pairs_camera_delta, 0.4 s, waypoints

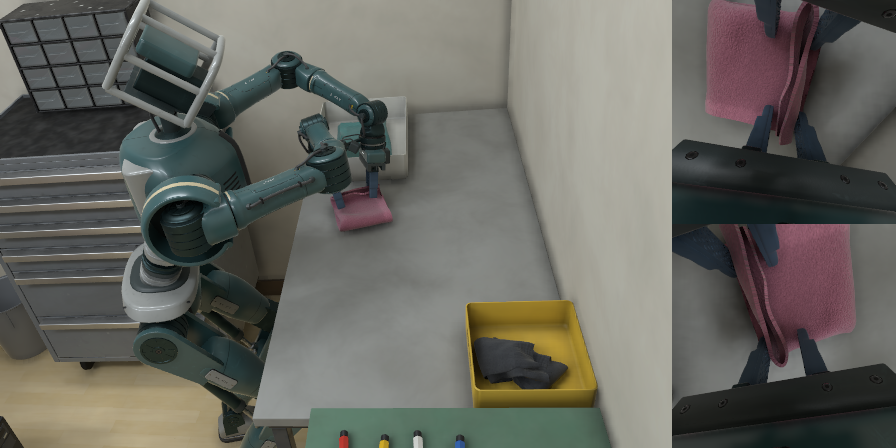R 8 -60 1686, 30 87 40, 14 37 -92, 34. L 95 -88 1701, 1 92 39, -16 -38 91, 27. Base. Camera 1769, -12 -80 -58

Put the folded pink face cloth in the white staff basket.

R: position x=-14 y=-25 z=-15 grip=+6 | L: position x=+1 y=-29 z=-5 grip=+29
